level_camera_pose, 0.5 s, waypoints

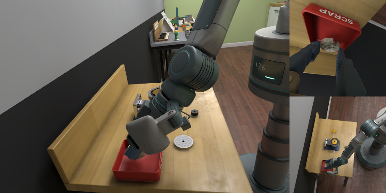R -75 321 339, -63 78 -3, -7 -10 -99, 49. Base. Camera 389, -6 45 89, 99 14 0
R481580335437578497493490401049 B500500500

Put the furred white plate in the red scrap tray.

R481582335437578497493490401043
